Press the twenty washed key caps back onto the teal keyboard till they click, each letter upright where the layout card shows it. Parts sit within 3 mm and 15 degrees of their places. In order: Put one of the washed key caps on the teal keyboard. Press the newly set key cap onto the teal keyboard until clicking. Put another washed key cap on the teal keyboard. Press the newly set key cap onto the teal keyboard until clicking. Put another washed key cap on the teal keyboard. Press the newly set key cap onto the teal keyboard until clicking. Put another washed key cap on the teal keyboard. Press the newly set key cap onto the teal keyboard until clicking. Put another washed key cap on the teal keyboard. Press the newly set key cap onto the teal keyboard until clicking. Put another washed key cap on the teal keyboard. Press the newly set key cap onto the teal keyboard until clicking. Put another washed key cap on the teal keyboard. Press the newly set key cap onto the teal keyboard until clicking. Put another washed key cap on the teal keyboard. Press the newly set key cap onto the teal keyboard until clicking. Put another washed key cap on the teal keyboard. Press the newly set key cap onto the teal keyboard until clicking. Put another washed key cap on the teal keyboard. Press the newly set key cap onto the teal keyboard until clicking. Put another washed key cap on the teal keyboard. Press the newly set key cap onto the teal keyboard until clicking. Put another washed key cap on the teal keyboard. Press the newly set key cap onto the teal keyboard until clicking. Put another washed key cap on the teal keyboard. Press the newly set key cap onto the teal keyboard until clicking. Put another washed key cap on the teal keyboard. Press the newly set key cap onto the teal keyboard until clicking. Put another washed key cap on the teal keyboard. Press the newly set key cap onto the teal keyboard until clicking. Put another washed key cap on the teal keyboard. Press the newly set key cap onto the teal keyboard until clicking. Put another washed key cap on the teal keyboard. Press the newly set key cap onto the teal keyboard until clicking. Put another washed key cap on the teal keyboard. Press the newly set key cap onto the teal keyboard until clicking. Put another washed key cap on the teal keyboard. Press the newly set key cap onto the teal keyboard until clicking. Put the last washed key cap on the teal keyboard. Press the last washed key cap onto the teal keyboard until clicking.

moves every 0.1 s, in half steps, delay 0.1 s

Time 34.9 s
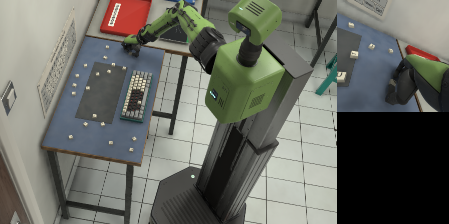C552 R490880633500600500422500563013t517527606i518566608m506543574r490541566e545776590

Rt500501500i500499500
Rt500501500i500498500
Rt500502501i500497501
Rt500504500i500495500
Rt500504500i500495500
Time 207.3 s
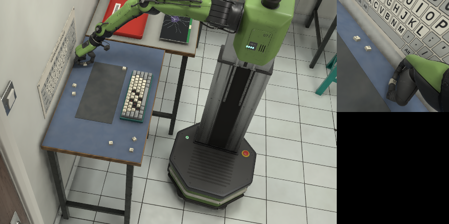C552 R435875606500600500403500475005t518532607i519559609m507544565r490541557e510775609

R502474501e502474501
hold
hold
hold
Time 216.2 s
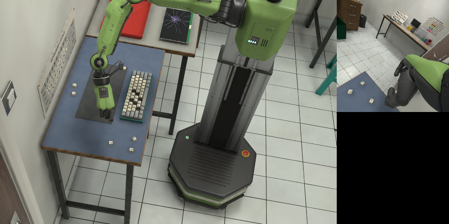C552 R474828493507600499518498402021t517522606i517572607m507543574r490540566e491731562

R500538500e499540502
R500546500e499544502
R500556500e499548502
R501558498e499548502
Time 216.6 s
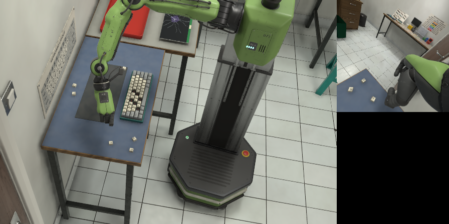C552 R474836493506600499518498402021t517522606i517572607m507543574r490540566e491738562

R499550497e499546502
R499548497e499546502
R499548497e499546502
R499548497e499546502
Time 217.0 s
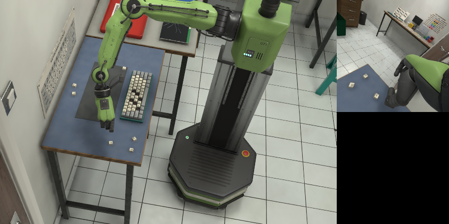C552 R475847494506600499517498402021t517522606i517572607m507543574r490540566e491748562

R499550497e499546502
R499550497e499546502
R499548497e499546502
R497548496e499546502
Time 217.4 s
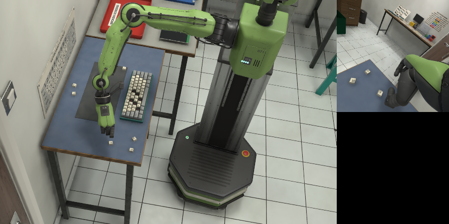C552 R475858494506600499517498402021t517522606i517572607m507543574r490540566e491760562

R497548496e499546502
R499548497e499546502
R499548497e499546502
R499550497e499546502
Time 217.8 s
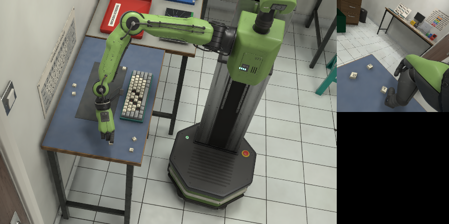C552 R475867494506600499517498402021t517522606i517572607m507543574r490540566e491768562

R499548497e499546502
R499540497e500544500
R499528497e500536500
R501516498e499520502
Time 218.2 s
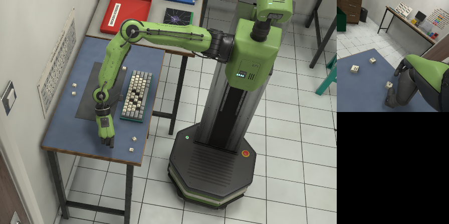C552 R474877493507600499518498402021t517522606i517572607m507543574r490540566e491779562

hold
hold
hold
R500500500
hold
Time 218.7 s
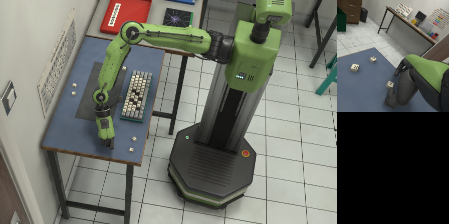C552 R474877493507600499518498402021t517522606i517572607m507543574r490540566e491780562

R500502500t500505500i500495500
R501508503501502503500
R503512504
R504514502502504505500i500497500
R503514499501504507500t500501500
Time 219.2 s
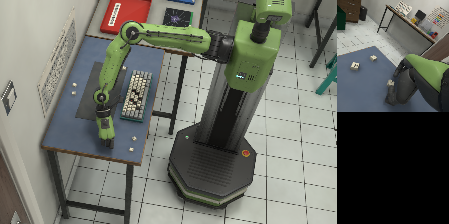C552 R475879494505600499517499401014t517526606i517567607m507543574r490540566e491780562

R501510498502504505500t500502500
R500506500501502503500t500500499i500498499
Rt501501500i500500501
Ri500500501
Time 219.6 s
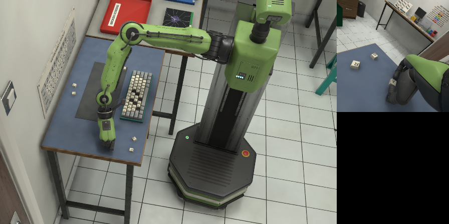C552 R475881494502600500514500401011t517528606i518565607m507543574r490540566e491781561

Rt500502500i500497500
Rt500504500i501495500
Rt500504500i501494500
Rt500504500i500495500
Ri500495500
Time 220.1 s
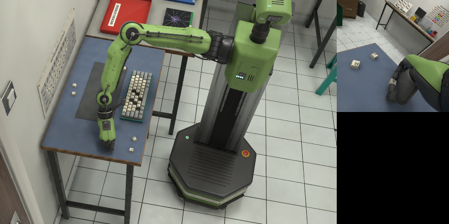C552 R475881494502600500514500401005t518532606i518560608m507543574r490540566e491780561

Rt500498499i500498499
Rt501501498i501496497m500500499r500500499
Rt501503498i501496497m500500497r500500497
hold
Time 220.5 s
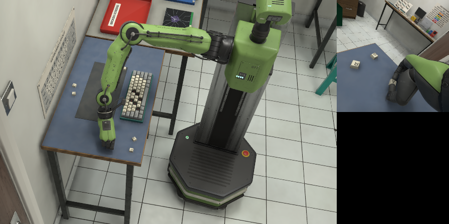C552 R475881493502600500514500401005t518530606i518559608m507543574r490540566e491780561

Rt500504498i501495498m500500497r500500497
Rm500500497r500500497
Rm500500497
Rt499503498i501494497m500500497r500500497
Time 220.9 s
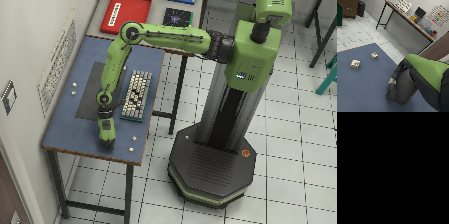C552 R475881494502600500514500401004t518532606i518560608m507543569r490540561e491780561

hold
R500496500m500500497r500501497
R500484500e500484500
R500470500e500470500
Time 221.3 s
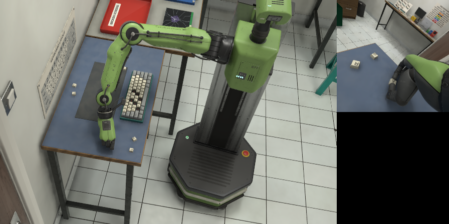C552 R475880494502600500515500401004t518532606i518560608m507543567r490541559e491780561

R502458501m500501498r500501498e500460500
R502448501e500454500
R502442501e500452500
R502444501e500454500
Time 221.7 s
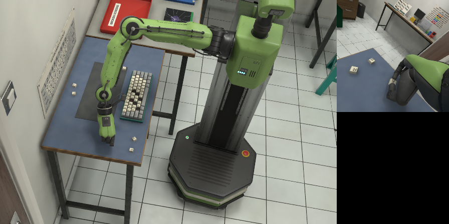C552 R474871493502600500515499401005t518532607i518560608m507544564r490542556e491770561

R503450504e500454500
R503450504e500454500
R503450504e500454500
R503448504e500454500
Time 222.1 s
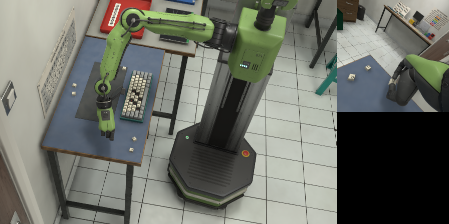C552 R474862493503600500515499401005t518532607i518560608m507544564r490542556e491762561

R503450504e500454500
R503450504e500454500
R503452504e500454500
R503452504e500454500
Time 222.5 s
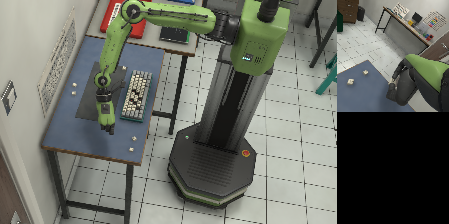C552 R474850493503600500515499401005t518532607i518560608m507544564r490542556e491750561

R503452504e500454500
R504458502e500456500
R504468502e500462500
R502484501e500480500
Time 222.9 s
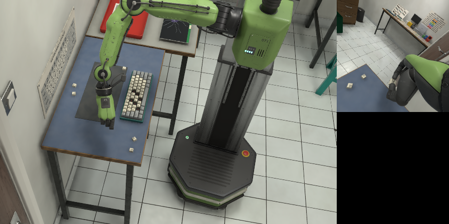C552 R475842493502600500515500401005t518532607i518560608m507544564r490542556e491742562

hold
R498500499
hold
hold
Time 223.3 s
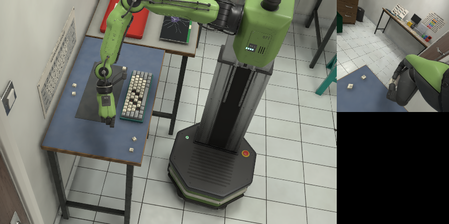C552 R475840494502600500515500401005t518532607i518560608m507544564r490542556e491740562

R502500501500502500500
R504510505500508500500
R508522511500516500500
R512534520500526500500
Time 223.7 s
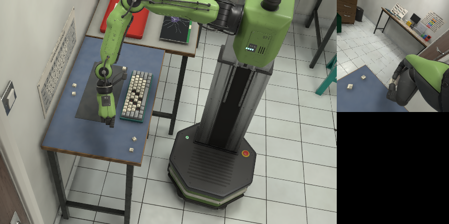C552 R475842494502600500511500401005t518532607i518560608m507544564r490542556e491741563

R516542525497534501500
R520544529497538501500
R521542532499540502500
R520538534500540500500
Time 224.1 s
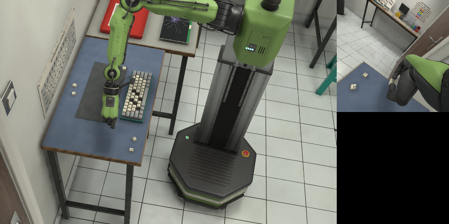C552 R479850500502600498486499401005t518532607i518560608m507544564r490542556e491747570

R524534536500538500500
R523530538499538502500
R523526542499538502500
R523524545500538500500
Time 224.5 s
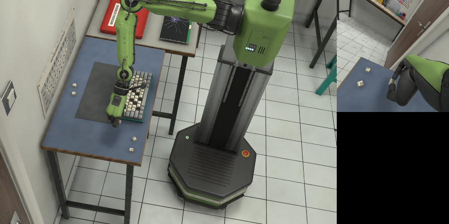C552 R483857506500600498462498408005t518532607i518560608m507544564r490542556e491752576

R524520547500538500500
R524518547500540500500
R524516547500540500500
R523514549500538500500
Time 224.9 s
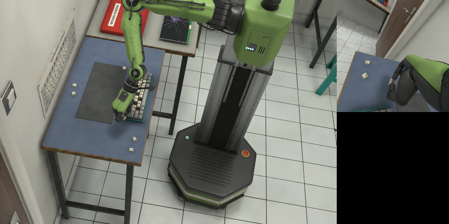C552 R487861516500600497437498422005t518532607i518560608m507544564r490542556e493759585

R524512552502538501500
R524510552502538501500
R524508552500538500500
R524508552500538500500
